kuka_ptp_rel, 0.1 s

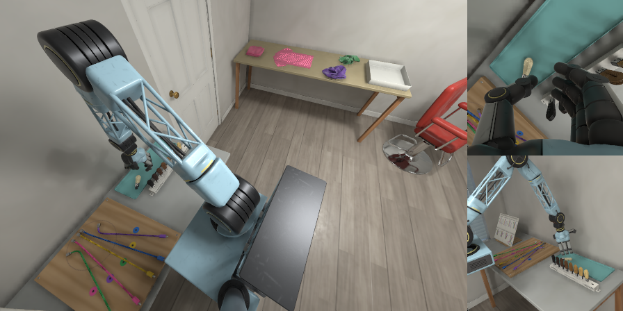R joints 6 44 4 113 -6 11 128, 713 -31 115, 20 1 -98, -58 -80 -13, 27, tips 0 -26 176, 30 25 178, 0 24 178, -30 25 178. Torso joints 698. Base. Camera -25 141 968, 28 -50 -82, -87 -49 0

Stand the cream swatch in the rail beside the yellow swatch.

PTP_REL {A1 -2.49, A2 2.30, A3 -1.39, A4 -3.40, A5 1.81, A6 3.48, A7 2.95}
